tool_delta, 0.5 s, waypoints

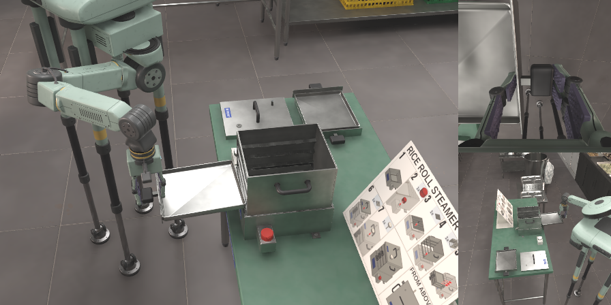R -228 990 976, 1 100 0, -98 1 -20, 51. Base. Camera 1125, -1 65 76, 100 1 0

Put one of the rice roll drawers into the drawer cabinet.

R504492499501500500490 B500500500
